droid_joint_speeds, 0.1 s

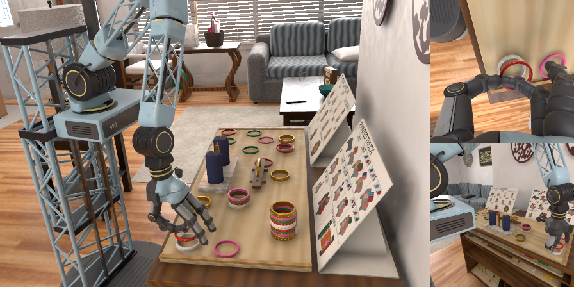R joints 2 46 -35 127 81 29 -108, 516 -263 57, 13 1 -99, 99 6 13, 0, tips 0 -14 158, 30 95 176, 0 6 161, -30 95 176. Torso joints 573. Base. Camera 1045 -1046 723, -41 82 -40, 91 41 -7

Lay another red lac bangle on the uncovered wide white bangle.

[0.08, 0.07, 0.10, 0.00, 0.19, -0.05, -0.19, 1.00, 0.000, 0.000, 0.000, 0.000, 0.000, 0.000, 0.000, 0.000, 0.000, 0.000, 0.000, 0.000, 0.000, 0.000, 0.000, 0.00]
